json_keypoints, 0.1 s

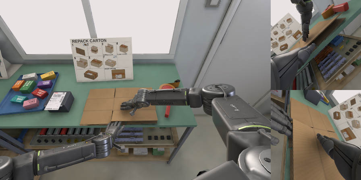R 534 -168 834, -13 -7 -99, 90 41 -15, 26, tips 46 87 62, 23 121 81, 4 130 84, -15 121 83, -34 103 72. L 435 -47 814, 4 -9 -100, -89 45 -8, 21, tips 47 -87 62, 22 -120 82, 4 -121 92, -14 -111 91, -33 -103 71. Base. Head -21 46. Camera 124 -29 1488, 64 -25 -72, -36 -93 0
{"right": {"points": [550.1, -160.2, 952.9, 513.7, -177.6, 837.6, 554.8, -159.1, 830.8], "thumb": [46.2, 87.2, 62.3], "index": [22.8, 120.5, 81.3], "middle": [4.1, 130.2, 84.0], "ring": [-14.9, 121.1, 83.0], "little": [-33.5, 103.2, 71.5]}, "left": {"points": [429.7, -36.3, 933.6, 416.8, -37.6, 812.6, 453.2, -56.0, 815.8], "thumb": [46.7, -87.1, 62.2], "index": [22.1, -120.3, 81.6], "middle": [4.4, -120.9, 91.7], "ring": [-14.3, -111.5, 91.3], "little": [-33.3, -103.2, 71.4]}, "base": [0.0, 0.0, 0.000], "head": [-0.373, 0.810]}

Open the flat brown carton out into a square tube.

{"right": {"points": [551.5, -158.5, 942.1, 515.3, -175.7, 827.9, 542.8, -163.0, 821.5], "thumb": [46.9, 87.1, 61.9], "middle": [9.7, 101.2, 105.9], "ring": [-14.8, 122.3, 81.7], "little": [-33.7, 103.3, 71.4]}, "left": {"points": [431.5, -36.8, 919.6, 415.2, -36.9, 798.7, 453.7, -56.3, 801.3], "thumb": [46.8, -87.1, 62.2], "index": [22.4, -120.7, 81.2], "middle": [2.9, -125.4, 87.7], "ring": [-14.3, -113.2, 90.7], "little": [-33.6, -102.7, 71.5]}, "base": [0.2, 0.0, 0.000]}
